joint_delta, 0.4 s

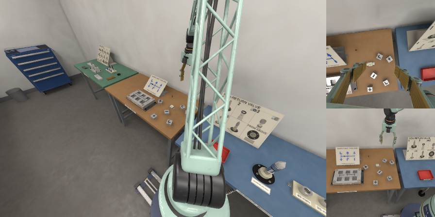R joints 55 31 99 -1 50 -129, 457 -630 333, -2 0 -100, -96 27 2, 111. Torso joints 225. Camera 35 148 819, 49 -54 -69, -74 -67 0

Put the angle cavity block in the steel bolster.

R446545429515519344457
